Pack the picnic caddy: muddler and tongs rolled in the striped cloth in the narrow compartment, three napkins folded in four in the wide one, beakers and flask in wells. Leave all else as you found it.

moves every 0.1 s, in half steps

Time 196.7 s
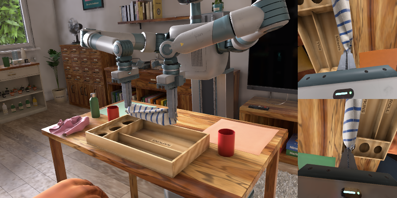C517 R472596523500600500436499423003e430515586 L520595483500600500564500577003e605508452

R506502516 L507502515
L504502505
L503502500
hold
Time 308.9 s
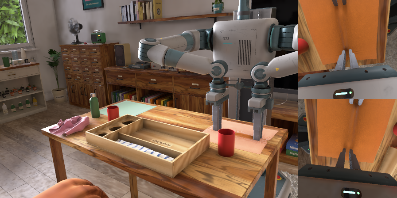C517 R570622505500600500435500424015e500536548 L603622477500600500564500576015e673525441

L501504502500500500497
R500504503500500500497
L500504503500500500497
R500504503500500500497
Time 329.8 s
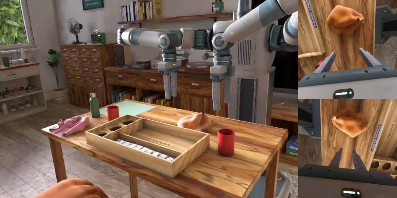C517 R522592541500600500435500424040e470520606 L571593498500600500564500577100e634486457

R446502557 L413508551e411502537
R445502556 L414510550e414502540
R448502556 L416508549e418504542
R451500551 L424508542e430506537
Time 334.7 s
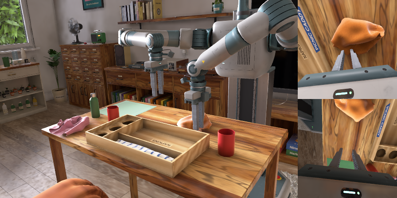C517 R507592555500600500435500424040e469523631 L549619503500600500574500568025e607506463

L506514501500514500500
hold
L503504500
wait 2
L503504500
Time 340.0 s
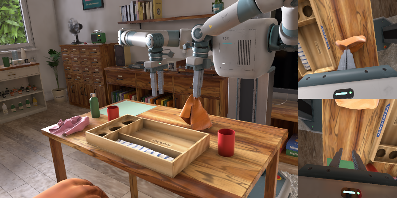C517 R507592555500600500435500424040e469523631 L548582511491599507571502570002e620486463

L500412518510492510500e544456503
L500412518510492510500
L501414517509492508500
L501414517509492508500
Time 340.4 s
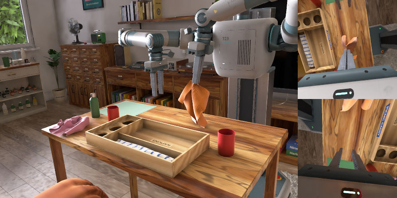C517 R507592555500600500435500424040e469523631 L548567513486598512568501573002e627480463

L501416517509492508500
L500424516509492508500e535470505
L501434514508494506500e529472507
L503454510
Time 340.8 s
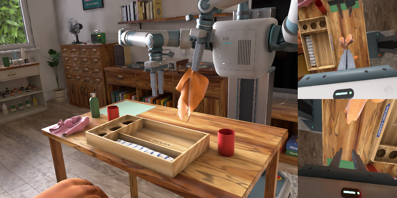C517 R507592555500600500435500424040e469523631 L548555516481597516565500576002e632475464

L502470506503498503500
hold
hold
hold
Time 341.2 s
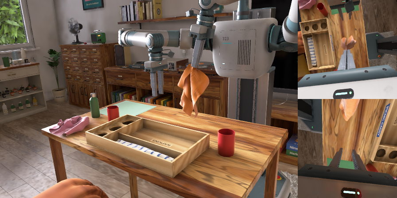C517 R507592555500600500435500424040e469523631 L548552516480597516564500577002e634474464

hold
hold
hold
hold
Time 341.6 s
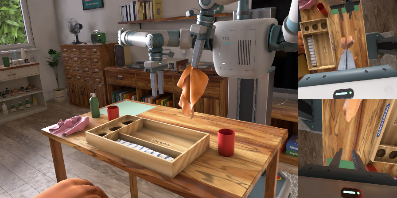C517 R507592555500600500435500424040e469523631 L548552516480597516564500577002e634474464

hold
hold
hold
hold
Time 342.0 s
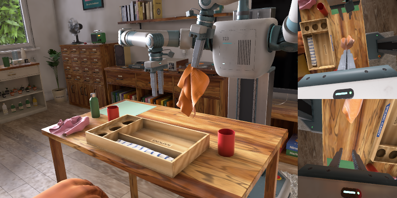C517 R507592555500600500435500424040e469523631 L548552516480597516564500577002e634474464

hold
hold
hold
hold
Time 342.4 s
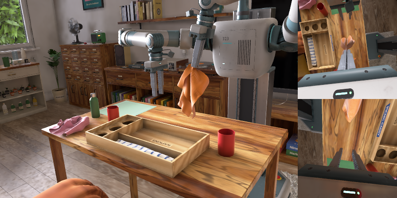C517 R507592555500600500435500424040e469523631 L548552516480597516564500577002e634474464

hold
hold
hold
hold
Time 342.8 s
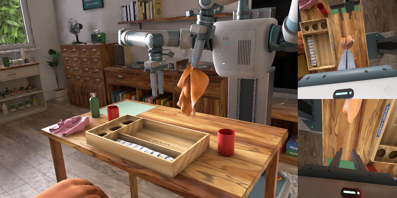C517 R507592555500600500435500424040e469523631 L548552516480597516564500577002e634474464

hold
hold
hold
hold
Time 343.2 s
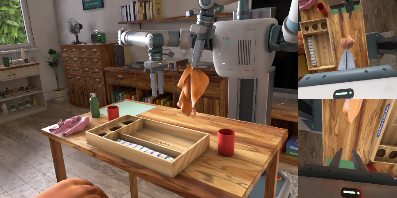C517 R507592555500600500435500424040e469523631 L548552516480597516564500577002e634474464

hold
hold
hold
hold
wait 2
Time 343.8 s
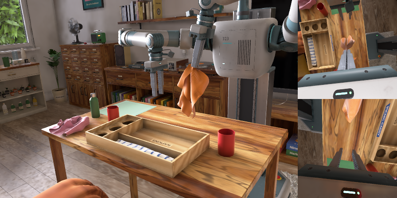C517 R507592555500600500435500424040e469523631 L548552516480597516564500577002e634474464

hold
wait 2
R502500499499500498520
R503500497496500495500
R503498495491500489500
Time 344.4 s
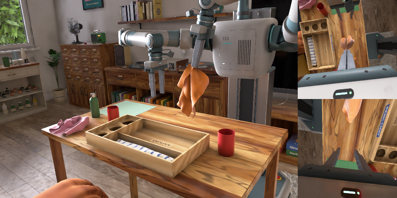C517 R507592555501600500435500424060e469523631 L548552516480597516564500577002e634474464

R505496491485500482500
R505494488478500474500
R509492485472500469500
R507492484469500466500
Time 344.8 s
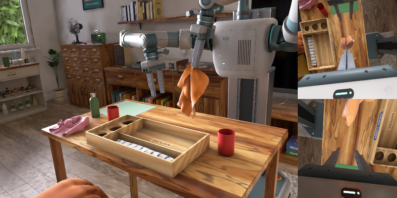C517 R508591553514598489435501424060e469526640 L548552516480597516564500577002e634474464

R509490482468500464500
R507490481469500463500
R507490481469500463500
R507490481469500463500e513518559
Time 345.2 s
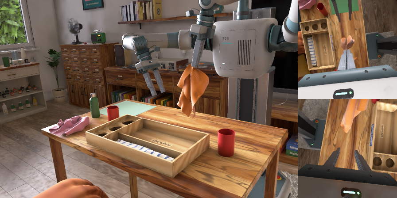C517 R509589551533590473436501423060e472531652 L548552516480597516564500577002e634474464

R507490481468500464500e515516553
R509490482468500464500e515518547
R509490482469502463500e513520538
R506490482468502461500e512520534
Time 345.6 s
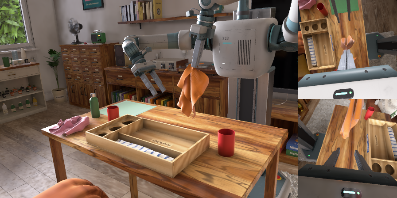C517 R510587548551575458436500423060e474535661 L548552516480597516564500577002e634474464

R507490481468500461500
R506490482468500464500
R506490482469500466500
R506492482472502469500
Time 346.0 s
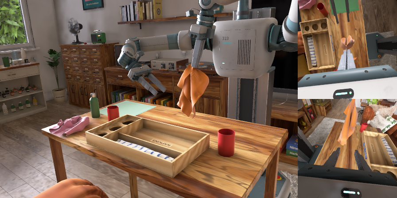C517 R511585545565554446436500423060e476539664 L548552516480597516564500577002e634474464

R506494485476502471500
R504496489482502478500
R503496495
R503498497495500494500
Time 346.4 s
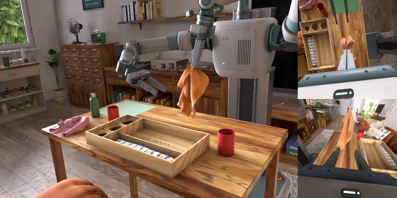C517 R511584543570539440435500424060e476542665 L547552516480597516564500577002e634474464

hold
hold
hold
R503500500500500500494 L503502500500498500500
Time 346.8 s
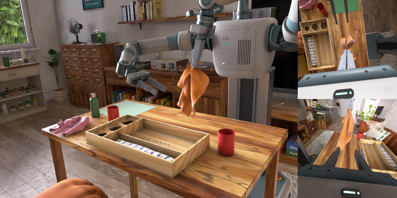C517 R511584542571537440435501424060e476543665 L548552516480597516564500577002e634474464

R506500501 L503500500500496500500
R507498499498500501494 L502500499499490498500
R508494501 L502500499500482497500
R510492500499500498497 L500498497499476496500
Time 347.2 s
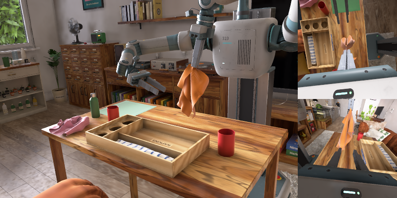C517 R512584542571537440435500424048e477543665 L547552516480597515561500579002e634473465

R510490500499500498500 L500498497499470496500
R512488498 L499496496499468496500
R512488498499500498500 L499498496499466496500
R513488500497500497500 L501498494499466496500e499466530
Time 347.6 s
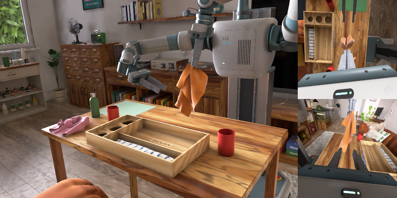C517 R513582542571536440435500424045e477542665 L547551515481597511546499589002e633469468

R513488500 L502498496497466497500
R513488500 L501496494497464497500
R513488500499500498500 L500496497497464497500
R514488499499500498500 L499498496499464498500
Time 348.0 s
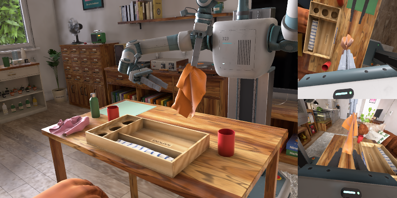C517 R515580542572535440435500424045e477542666 L547551515481598506527499596002e632464473

R513490500497500497500 L501498494499466498500
R513490500 L501498494499466498500
R513488500 L501496494499466498500
R514488499499500498500 L499498496499464498500e495468535
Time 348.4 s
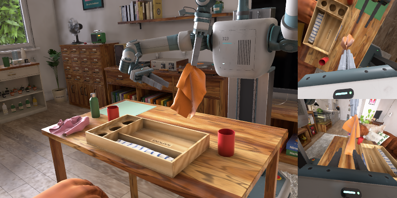C517 R516578542572533439435501424045e477542666 L546550514482598502508499600002e632461477

R513488497 L499496496497464500500
R512488498497500497500 L499496496497464500500
R512488498 L501498494498464501500
R513488500 L501498494498464501500
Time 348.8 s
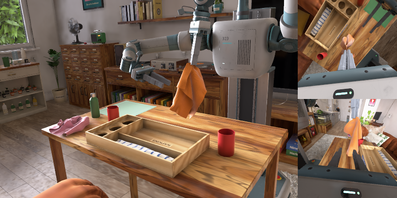C517 R518576542573531439435501424045e477542666 L545549513482598497487501599002e631456482

R513488500497500500500 L501498494498464501500
R514488499497500500500 L499498496497466503500
R513488500497500497500 L499498496497466503500e495472538
R513488500 L499496496497464503500
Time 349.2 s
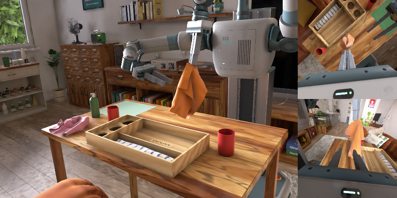C517 R520574541573530439436500424045e477542667 L545549512482598492468502595002e630452487

R513488500497500497500 L502496496498464504500
R514488499 L502498496498464504500
R514488499 L501498494498464504500
R514488499499500498500 L501498494498464504500
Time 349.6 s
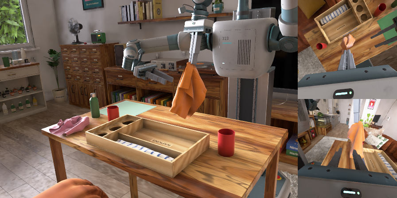C517 R522571541573528438435500424045e477542667 L545548511482598488449502586002e629448493

R513490500 L499496496498464504500e495478541
R513490500497500497500 L499498496498466504500
R512490498 L499498496497466505500e496486529
R512490498 L502498496497470505500
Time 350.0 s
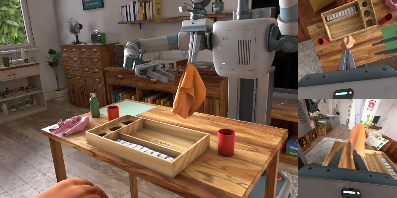C517 R523569541574527438435500424045e477542667 L544547511483597483433501574002e628445499

R509490498499500498500 L502498496498474504500e498498504
R509494498 L503498497498480504500
R507496499 L502500499500488503500
hold
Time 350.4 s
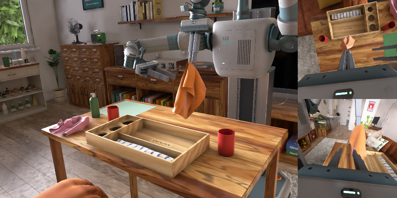C517 R524568541574526438435500424045e477541667 L544547510483597480424500565002e627445501

hold
hold
hold
hold
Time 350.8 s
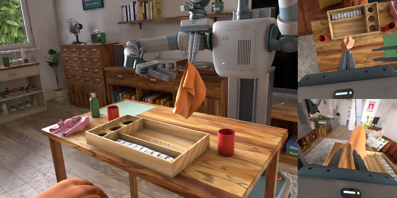C517 R524568541574526438435500424045e477541667 L544547510483597480424500565002e627445500

L503502500500498500500
hold
hold
hold
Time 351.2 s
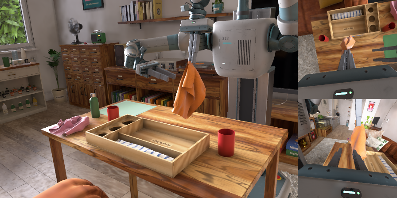C517 R524568541574526438435500424045e477541667 L544547510484597480423500564002e627445501

hold
hold
hold
hold
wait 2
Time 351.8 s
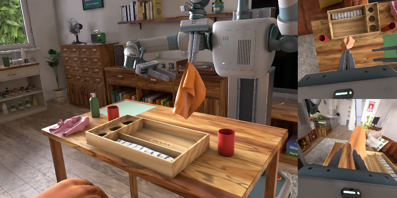C517 R524568541574526438435500424045e477541667 L544547510484597480423500564002e627445501

hold
hold
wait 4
R503500500500500500494
R506500498 L503500500503500497500
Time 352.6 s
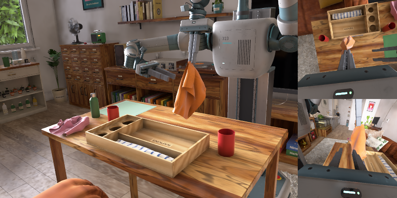C517 R524568541574526438435500424039e477541667 L544547510484597480423500564002e627445501

R511498494499500498497 L503500500506500495500
R517496489 L503502500511500491500
R520494483497500497500 L504502499515500487500
R525492480497500497500 L504504499520500483500
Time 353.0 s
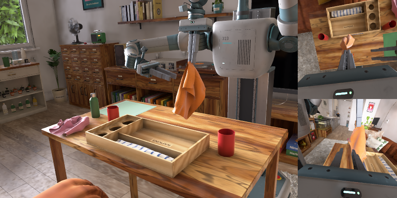C517 R526567539574525438436500424036e477542665 L544547510488598485423501564002e626447497

R526490478496500495500 L503502500523500484500
R529490476496500495500 L503502500524500482500
R529490476496500495500e491500476 L503502500523500481500
R529490476495500497500e490496475 L504502502523500481500e476548458
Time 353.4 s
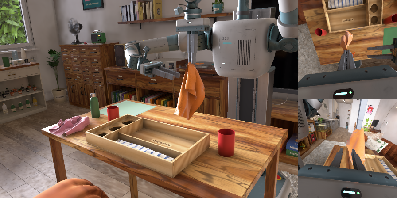C517 R530565535575522437436501424036e475543662 L544547510498600498423500564002e623454489

R529490479495500497500e491498476 L504502502522500482500e473556455
R528490477 L503502500522500482500
R525492480497500497500 L504500499520500483500
R522492482497500497500 L503500500517500486500
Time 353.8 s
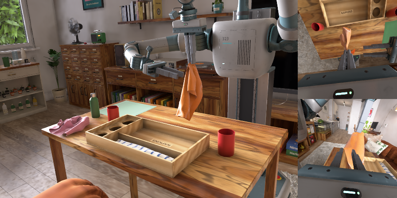C517 R534564531575519437436500424036e474544658 L544547510509599510423500564002e619463482

R517496489 L503500500511500491500
R512498493 L503502500506500495500
hold
hold
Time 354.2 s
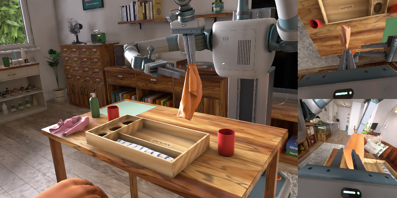C517 R536563530575518437436500423036e474545656 L544547510513598515424500564002e617466480

L503502500
hold
hold
hold
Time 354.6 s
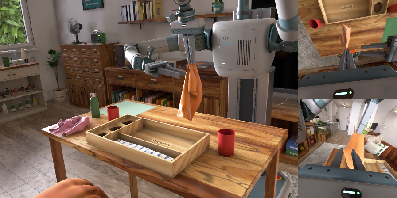C517 R536563530575517437436500423036e474545656 L544547510513598515424500564002e617466480

hold
hold
hold
hold
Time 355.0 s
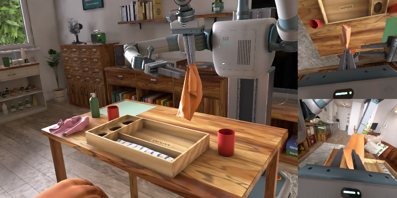C517 R536563530575518437436500423036e474545656 L544547510513598515424500564002e617466480

hold
hold
hold
hold
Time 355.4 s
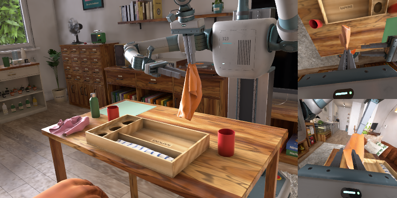C517 R536563530575518437436500423036e474545656 L544547510513598515424500564002e617466480

hold
R504500499
R506500498
R511500491
R517500486
R523500478
